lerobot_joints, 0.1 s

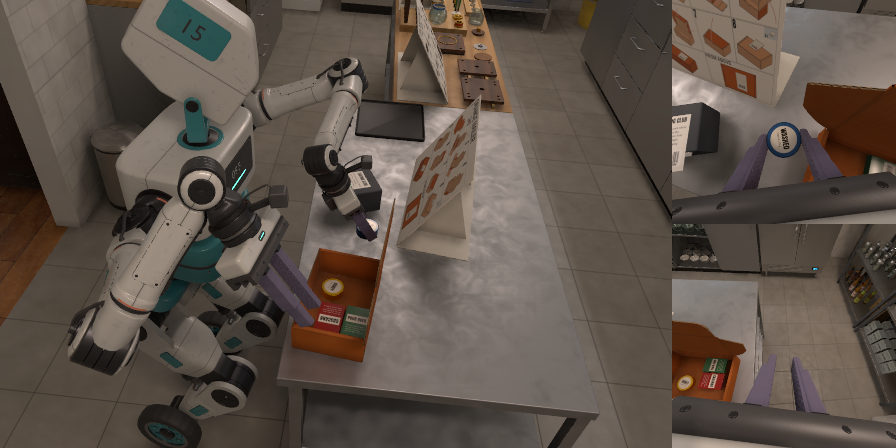R joints 116 69 -58 101 -90 113 31, 442 -400 355, 59 -1 -81, -1 -100 0, 26. L joints 115 15 -99 110 -92 98 124, 448 77 119, 41 27 -87, 55 -84 -1, 54. Torso joints 214. Base. Camera 595 -920 1023, -16 73 -67, 96 26 5
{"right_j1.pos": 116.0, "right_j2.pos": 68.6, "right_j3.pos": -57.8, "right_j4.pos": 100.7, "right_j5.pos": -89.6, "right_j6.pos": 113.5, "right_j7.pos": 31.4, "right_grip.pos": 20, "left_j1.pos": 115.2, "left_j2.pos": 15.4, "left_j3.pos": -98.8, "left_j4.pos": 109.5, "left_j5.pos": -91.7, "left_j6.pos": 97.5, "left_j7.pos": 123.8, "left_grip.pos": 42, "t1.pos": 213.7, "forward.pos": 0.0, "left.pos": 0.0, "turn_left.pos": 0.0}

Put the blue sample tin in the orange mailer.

{"right_j1.pos": 115.9, "right_j2.pos": 68.7, "right_j3.pos": -57.7, "right_j4.pos": 100.8, "right_j5.pos": -89.5, "right_j6.pos": 113.4, "right_j7.pos": 31.4, "right_grip.pos": 20, "left_j1.pos": 114.0, "left_j2.pos": 4.6, "left_j3.pos": -98.0, "left_j4.pos": 98.7, "left_j5.pos": -91.1, "left_j6.pos": 97.5, "left_j7.pos": 123.3, "left_grip.pos": 38, "t1.pos": 214.4, "forward.pos": 0.0, "left.pos": 0.0, "turn_left.pos": 0.0}
